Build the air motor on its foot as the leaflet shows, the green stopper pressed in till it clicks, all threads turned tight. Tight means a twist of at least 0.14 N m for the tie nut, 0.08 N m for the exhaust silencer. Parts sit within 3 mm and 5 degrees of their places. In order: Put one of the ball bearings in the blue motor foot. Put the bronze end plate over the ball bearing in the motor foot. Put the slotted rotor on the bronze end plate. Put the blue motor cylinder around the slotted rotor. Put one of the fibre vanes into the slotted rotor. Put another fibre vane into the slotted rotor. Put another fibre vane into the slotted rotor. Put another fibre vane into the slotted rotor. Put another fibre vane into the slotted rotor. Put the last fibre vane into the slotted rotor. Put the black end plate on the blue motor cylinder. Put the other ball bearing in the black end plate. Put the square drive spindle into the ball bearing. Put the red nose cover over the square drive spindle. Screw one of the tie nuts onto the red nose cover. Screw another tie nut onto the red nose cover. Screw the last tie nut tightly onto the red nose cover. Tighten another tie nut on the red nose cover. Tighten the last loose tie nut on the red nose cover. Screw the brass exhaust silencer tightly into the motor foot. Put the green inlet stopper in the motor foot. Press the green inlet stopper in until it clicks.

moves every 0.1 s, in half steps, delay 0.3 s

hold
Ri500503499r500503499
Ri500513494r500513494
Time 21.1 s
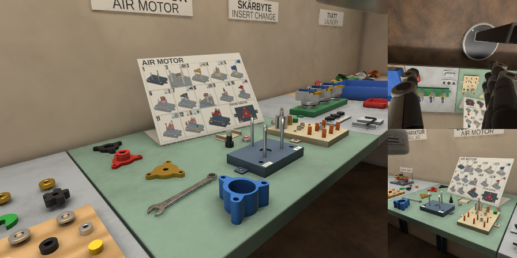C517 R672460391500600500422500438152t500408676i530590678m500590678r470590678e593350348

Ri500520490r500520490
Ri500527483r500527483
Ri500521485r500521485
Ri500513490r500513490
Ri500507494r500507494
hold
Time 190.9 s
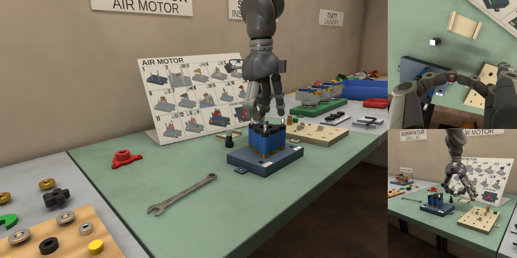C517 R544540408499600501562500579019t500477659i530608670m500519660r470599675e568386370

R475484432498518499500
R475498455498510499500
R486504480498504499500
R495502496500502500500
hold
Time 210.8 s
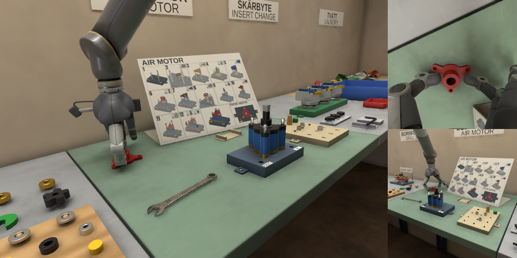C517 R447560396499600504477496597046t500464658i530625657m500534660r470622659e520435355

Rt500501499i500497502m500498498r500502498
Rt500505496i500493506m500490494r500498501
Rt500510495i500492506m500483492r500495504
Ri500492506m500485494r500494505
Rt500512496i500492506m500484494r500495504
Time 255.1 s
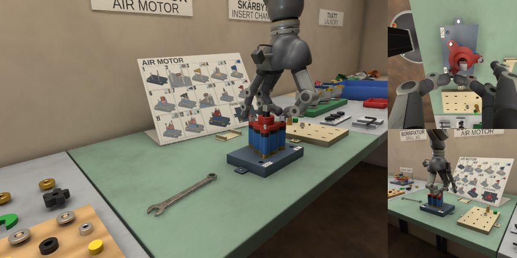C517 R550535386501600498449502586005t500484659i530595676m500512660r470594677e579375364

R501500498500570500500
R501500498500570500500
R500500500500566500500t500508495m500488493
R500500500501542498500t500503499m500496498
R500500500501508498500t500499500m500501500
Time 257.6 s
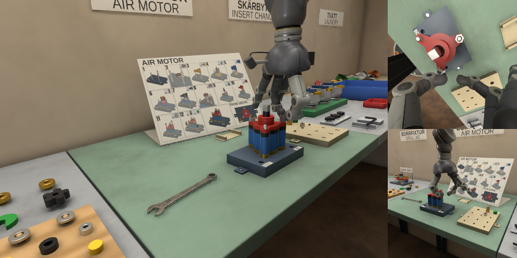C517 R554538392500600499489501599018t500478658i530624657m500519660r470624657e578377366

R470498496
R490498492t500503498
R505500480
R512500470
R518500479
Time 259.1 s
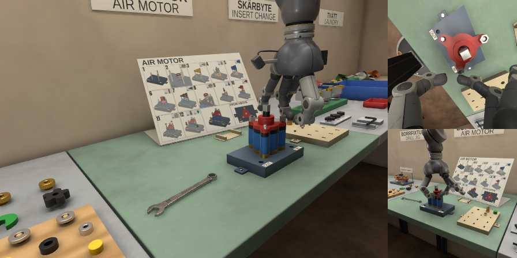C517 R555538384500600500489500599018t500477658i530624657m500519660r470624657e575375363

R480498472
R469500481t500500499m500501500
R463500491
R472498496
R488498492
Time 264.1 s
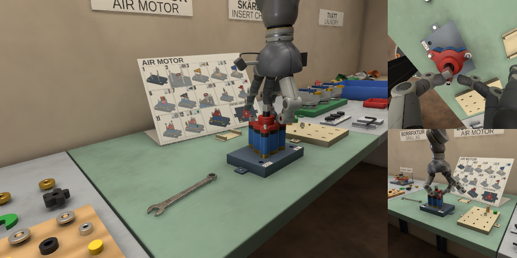C517 R547539387500600500489500599021t500476658i530624657m500520660r470624657e571377364

R527500490m500497499
R526500481
R524500481m500494498
R519502494m500493497
R506502544m500493497
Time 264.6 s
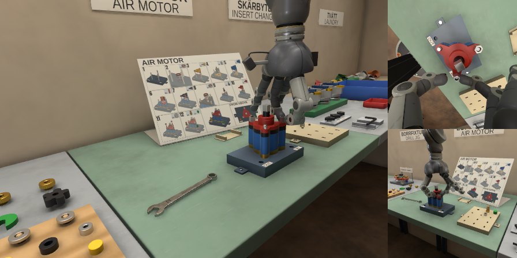C517 R551538383500600500489500599024t500478658i530624657m500525662r470624657e572375362

R494500583m500498499e541522533
R488500559m500501501
R487500514m500502501
R483498481m500502501
R478498471t500499500
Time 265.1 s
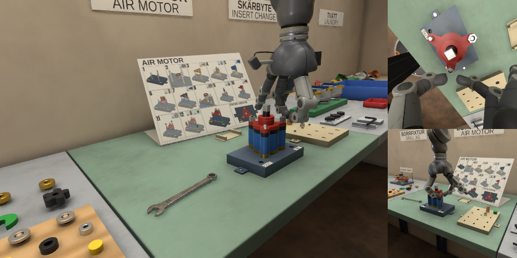C517 R554539390500600500489500599017t500477658i530624657m500518659r470624657e577377365

R469500479
R457500489
R461500495
R485500495
R500500494t500503499
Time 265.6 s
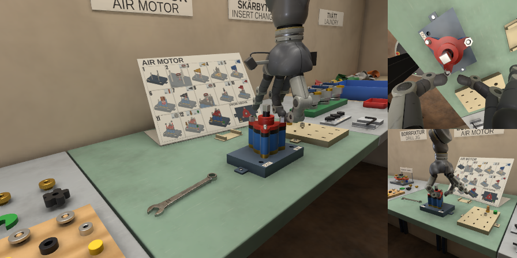C517 R552539388500600499489501599021t500476658i530624657m500520660r470624657e576377365

Rt500501499
R498500499t500501500
hold
R501500498
R506500483
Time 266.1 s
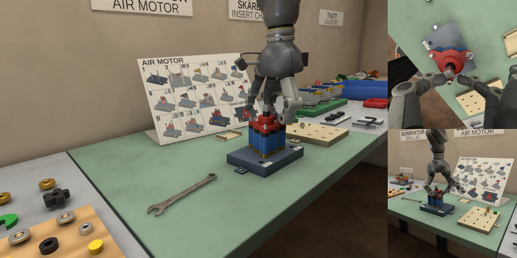C517 R547539386500600500489500599020t500477658i530624657m500520660r470624657e572377364

R511500474
R519500481
R523498493
R525500490
R521500482m500496498
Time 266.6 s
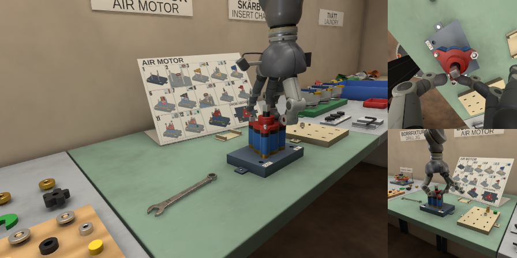C517 R548539384500600500489500599020t500477658i530624657m500521660r470624657e571376363

R521500482m500494498
R521502495m500492497
R509502541m500492497
R494500583
R487500561m500501501
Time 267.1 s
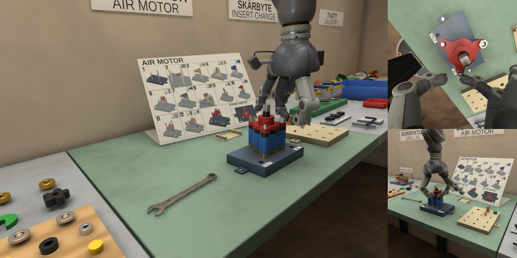C517 R554538381500600500489500599024t500477658i530624657m500525662r470624657e573374362

R485500514
R487500483m500502501
R486500478t500499500
R483500481
R479500482
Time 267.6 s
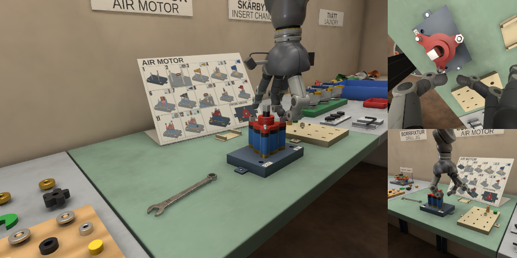C517 R554539392500600499489501599018t500478658i530624657m500519660r470624657e578377366

R481500483
R486500485
hold
hold
hold
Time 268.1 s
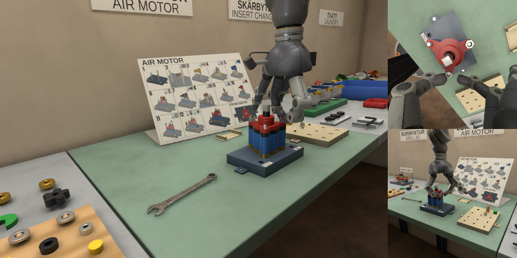C517 R551539387500600500489500599020t500476658i530624657m500520660r470624657e575376364

hold
R503480503500494500500
R511464512500486500500
R524476534500466500500
R535498552500446500500
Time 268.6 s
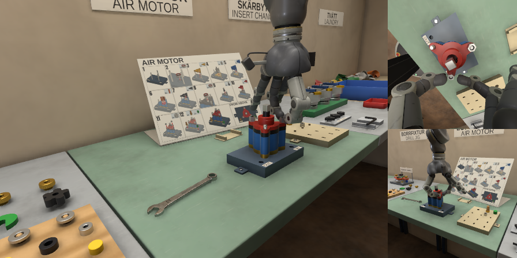C517 R551539386500600500489500599020t500477658i530624657m500520660r470624657e574376364

R538512556500436500500e567524538
R537514551500434500500e564528535
R535512546500436500500
R530512542500436500500
R528514542500436500500
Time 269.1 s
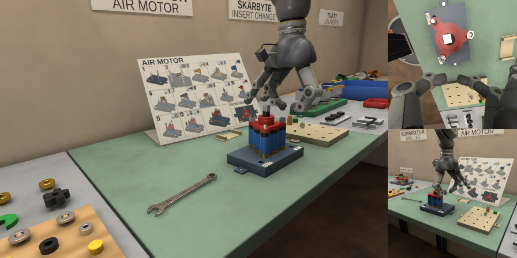C517 R558535396500600500453500588020t500477658i530624657m500520660r470624657e587376367

R530514542500436500500
R529514540500436500500
R529514540500436500500t500501500
R528514542502436501500
R528516542502436501500
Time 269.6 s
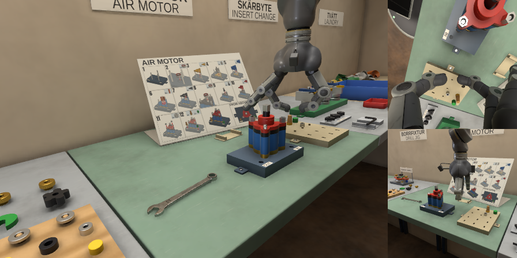C517 R566539408500600500410500544020t500477658i530624657m500520660r470624657e602384374

R530518542501436498500
R531518545500436500500
R533522545500436500500
R535526546502438501500e542546515
R532528543502446501500e535548514
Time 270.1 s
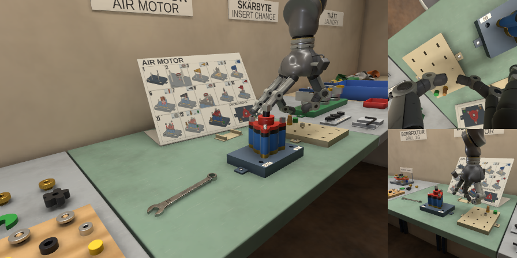C517 R574543420500600500401500483019t500477658i530624657m500520660r470624657e614393379

R524528536502458501500e523540512
R512518519501476498500e508524507
R504506506e501508503
Re498498499
R500498500
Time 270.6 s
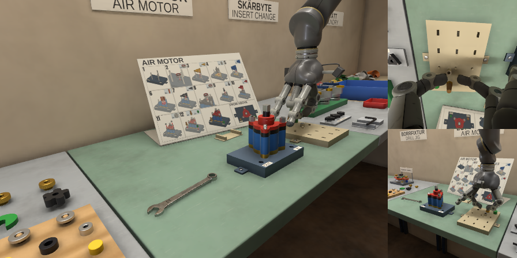C517 R583550431500600500424500435019t500478658i530624657m500520660r470624657e624405383

hold
hold
R501510498499500502500
R501520498
R500524500
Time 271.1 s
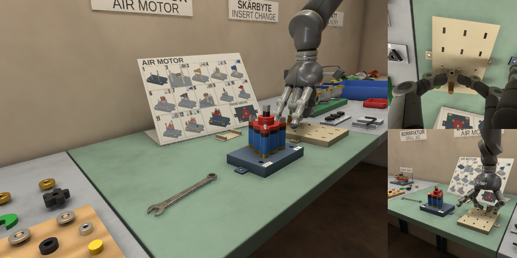C517 R583551432501600500426501433019t500478658i530624657m500520660r470624657e624406383

R499520502502498501500
R500510500
R501502498500500500500
hold
Rt500504500m500496500
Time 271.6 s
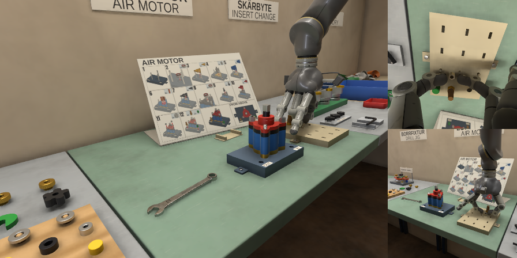C517 R583556432500600500426500432019t500478658i530624657m500520660r470624657e624410384

R498500499t500505500m500495500
Rm500495500
Rt500504500m500495500
Rt500503500m500495500
Rt500504500m500495500
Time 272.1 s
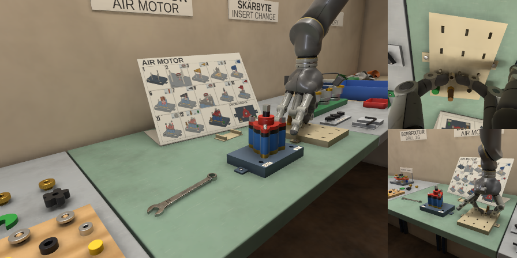C517 R583556432500600500426500433012t500481658i530624657m500516660r470624657e624410384

Rt500501499m500497499
Rt500502498i500496503m500495497r500498502
Rt500503498i500494505m500494497r500496503
Ri500494505r500496504
Rt500504498i500495504m500494497r500496503
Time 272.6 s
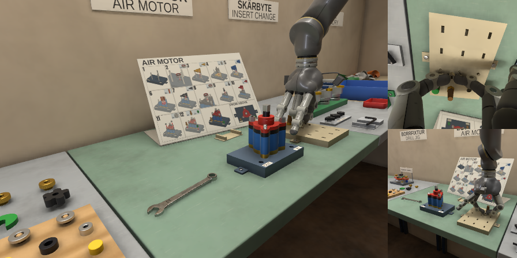C517 R583555432500600500426500432006t500483658i530624657m500513660r470624657e624410384

Ri500494505m500493497r500494505
Rt500505497i500493505m500492496r500494505
R500500500i500494504r500494504
R500488500t500506497i500495503m500491495r500497502
R500474500i500495503m500490495r500497502
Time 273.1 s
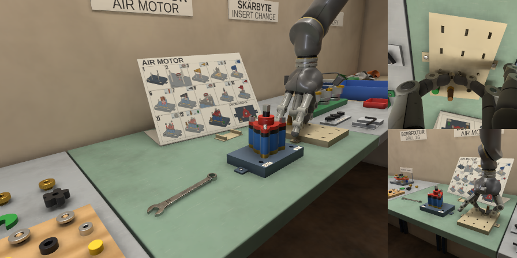C517 R583556432500600500426500432005t500483658i530615665m500512660r470617663e624410384

R498458499500502500500t500507496i500495503m500489494r500495503
R496446494500506500500
R486428480500510500500t500508496i500496503m500488494r500494503
R471414467500514500500i500496503m500487493r500494504
R458416451500516500500t500509495i500495503m500486492r500493504
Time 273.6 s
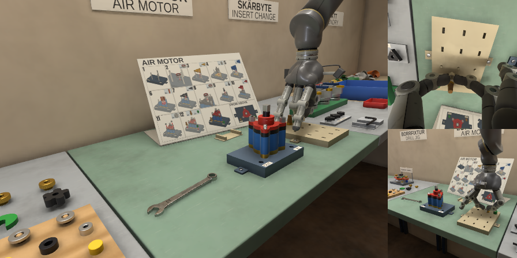C517 R583549432500600500425500433005t500483658i530607670m500512660r470610668e624406383

R449426440498518499500e480432461
R442438431498520499500t500510494i500497501m500485491r500496502
R438450423497520501500i500497501r500495502
R433460419497520501500i500496502r500495502
R430470416500522500500
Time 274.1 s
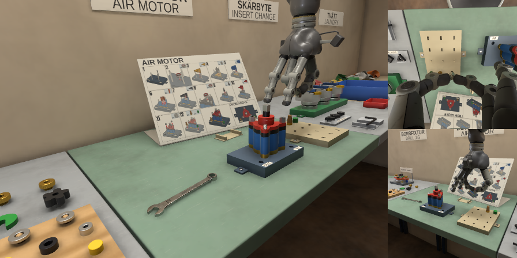C517 R573528420500600501416501445005t500483658i530601674m500512660r470601673e620387373

R430480416500522500500i500497502r500498501
R430490414497522501500e451474483
R430502414497520501500e446484490
R432514417498518499500e436492495
R436532423498518499500e429506503
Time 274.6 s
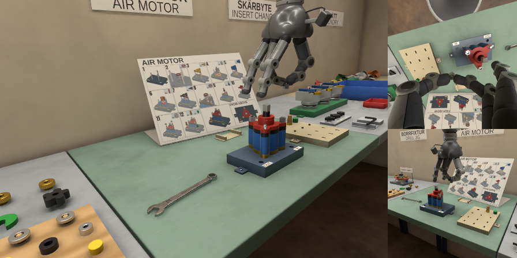C517 R554519397500600502407500464005t500483658i530596676m500512660r470596676e607372363

R443548433499516502500e424518512
R463556455499510502500e434526519
R481552476500506500500e450528521
R494530492500504500500e475518512
R499510497
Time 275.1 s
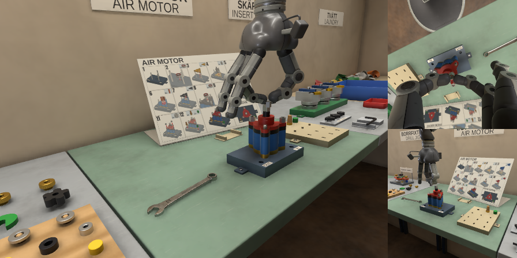C517 R537527376500600501402500479005t500483658i530595676m500512660r470595676e588372363

hold
hold
hold
hold
R502504501501500496500
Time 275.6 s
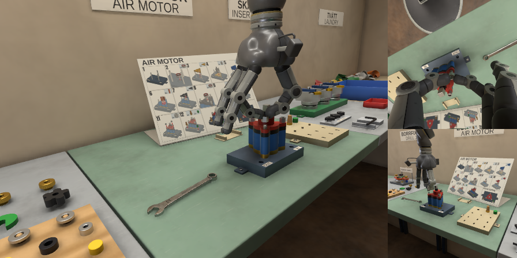C517 R536533374500600501402500482005t500483658i530595676m500512660r470595676e581376366

R502508501502500494500
R498508499
R500508500
R502508501
R500508500
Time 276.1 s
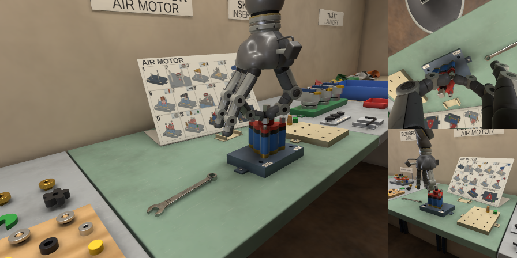C517 R536534375502600501402503482005t500483658i530595676m500512660r470595676e579376366

R498508499
R500506500
R500500500
hold
hold
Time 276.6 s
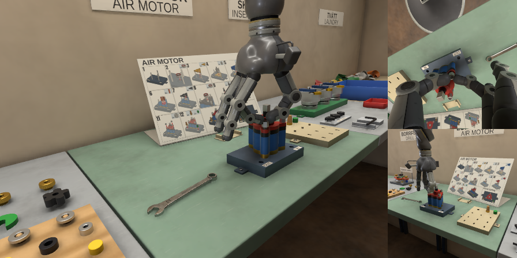C517 R536536374502600502402503482005t500483658i530595676m500512660r470595676e577378366

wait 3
R499500502500530500500
R499500502500560500500
R499500502500572500500
R499500502500572500500
R499500502500570500500
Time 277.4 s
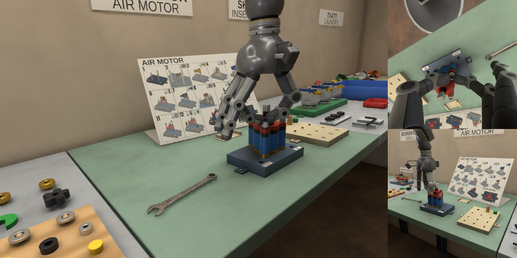C517 R536536375503600501400503491005t500483658i530595676m500512660r470595676e577378366

R499500502500570500500
R500500500500572500500
R500500500500566500500t500508495m500488493r500499500e492496493
R500500500500540500500t500503499m500496498r500499500
R500500500500508500500t500499500m500501500r500501500
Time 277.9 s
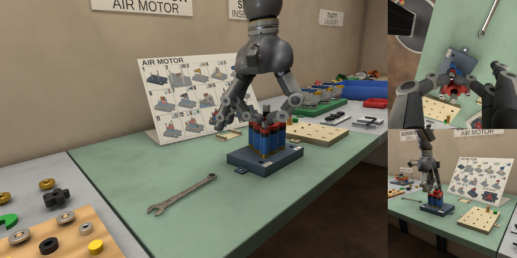C517 R536536375503600499417503556005t500483658i530595676m500512660r470595676e573376364

R500504500501460503500t500498500m500502500r500501500
R500510500502422505500t500496500m500504500
R500514506502422505500t500495500m500505500
R500516513501440503500t500493500i500514492m500508500r500514492
R493510513500466500500i500521487m500506500r500517491
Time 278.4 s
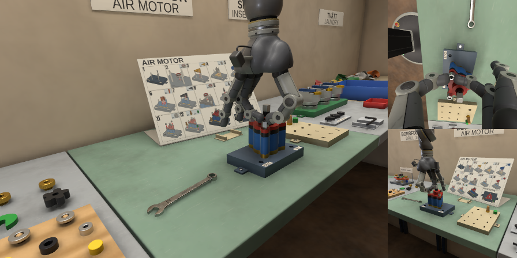C517 R536536375502600499430502571007t500483658i530595676m500513660r470596676e572376363

R488502509i500520487m500503500r500516490
R488500492t500501500i500515489r500515489
R487500476i500510492r500512490
R476500477t500504499r500509493e485500495
R469498487i500504497r500505496
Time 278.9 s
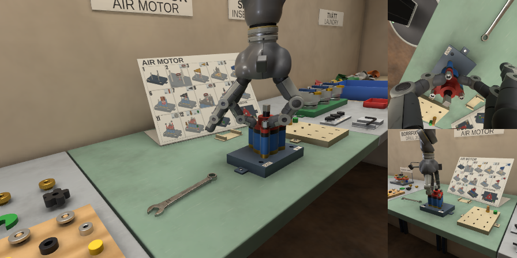C517 R535538377500600500406500533023t500475658i530614666m500521660r470611667e574379367

R471500492t500506498
R486500491t500507498
R530500481t500507498
R566500474t500503499
R556498490t500499500
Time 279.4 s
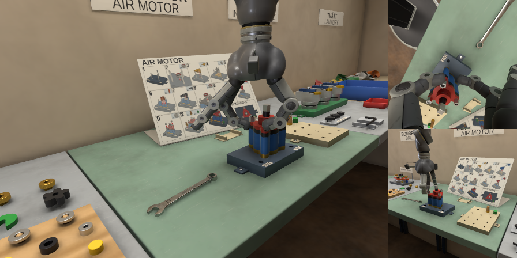C517 R530538372500600500406500533023t500474659i530625657m500521660r470624657e570379365

R523498512
R501502522
R496502524t500499500
R503500529t500499500
R508500526m500498499
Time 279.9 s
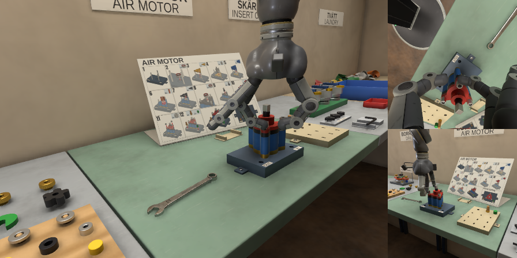C517 R539538370500600500406500533019t500479658i530625657m500521660r470624657e572376363

R504500518m500496499
R493500514
R480500510m500496498
R471500505m500499499
R475500491m500501500
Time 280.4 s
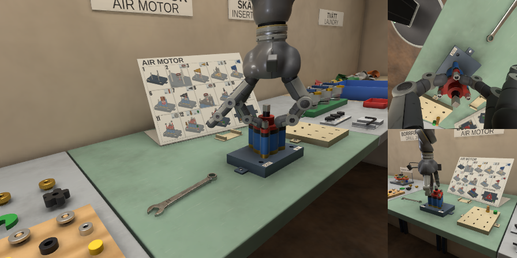C517 R539538376500600500406500533022t500478658i530625657m500523661r470624657e576378366

R483500477
R474500476
R467500486t500504499
R469500491
R486500491t500506498
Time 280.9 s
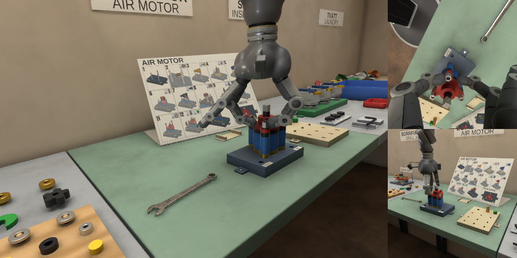C517 R534538375500600500406500533022t500474659i530625657m500520660r470624657e573379366

R530500481t500505498
R568500475
R556498490t500499500
R524500510e524500510
R500502523
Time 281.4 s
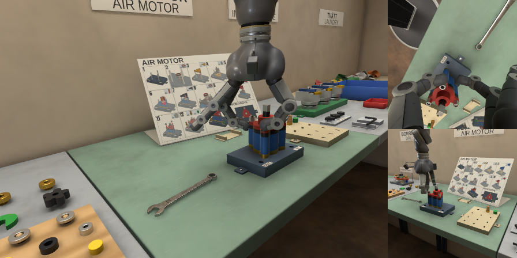C517 R532539371500600500406500533019t500478658i530625657m500520660r470624657e569378364

R495500526
R503500529
R508502524
R503502520m500496499
R491500514
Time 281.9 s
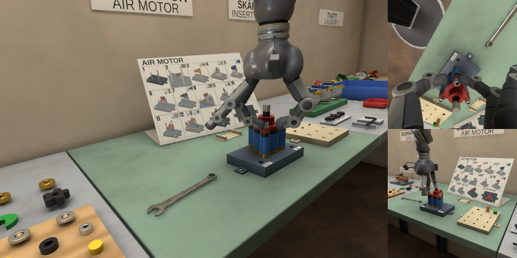C517 R538538372500600500405500532022t500477658i530625657m500523661r470624657e573377364

R480498510m500496499
R473500505m500499500
R475500491
R483500477m500501500
R474500476
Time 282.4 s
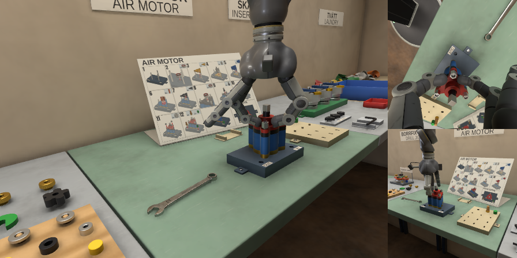C517 R537538377500600500406500533019t500477658i530625657m500520660r470624657e576379367

R467500486t500504499
R471500492
R486500491t500506498
R530500481
R566500474t500502499
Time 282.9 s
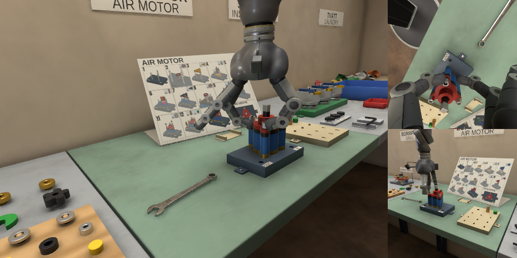C517 R531538373500600500406500533023t500474659i530625657m500520660r470624657e571379366

R556498490t500499500
R524500510
R501502522
R495500526
R503500529
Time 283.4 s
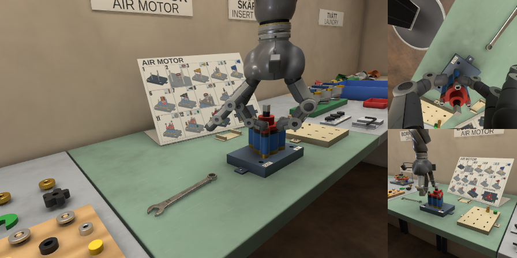C517 R539538369500600500406500533018t500479657i530625657m500520660r470624657e571376362

R510500527
R503500520
R495500513m500496498
R493500508m500496498
Rm500499500
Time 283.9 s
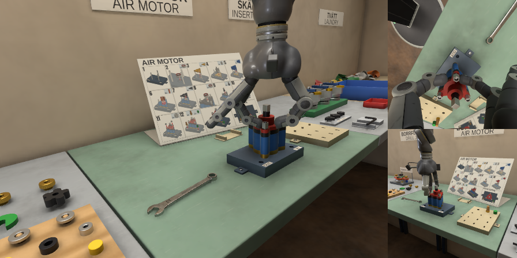C517 R539538375500600500406500533023t500478658i530625657m500524661r470624657e575377365

hold
hold
R485502501
R474502502
R475502491
R482500479
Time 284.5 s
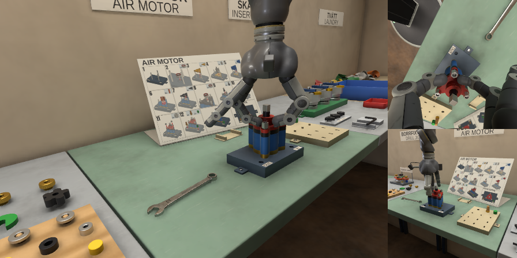C517 R538538377500600500406500533019t500477658i530625657m500520660r470624657e576378366

R474500476e484502497
R467500484t500503499e485506499
R471500492t500505499e484504497
R486500491
R530500481t500505499
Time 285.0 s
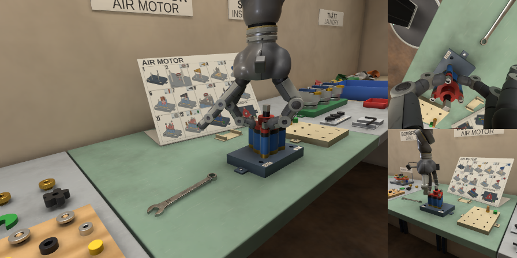C517 R533539374500600500406500533023t500474659i530625657m500520660r470624657e572379366

R566500474t500502499
R556498490t500499500
R523498512
R500502523
R495502526
